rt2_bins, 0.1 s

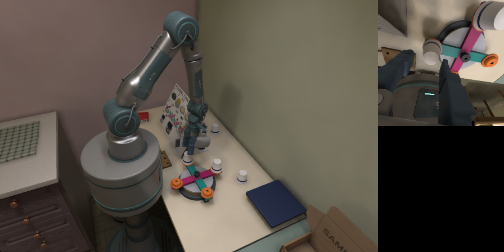R 324 74 156, -17 -17 -97, 24 -96 12, 57. Base. Camera 173 -822 1022, 13 78 -61, 99 -16 0

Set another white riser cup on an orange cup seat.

0 131 130 132 128 128 114 93 128 128 128
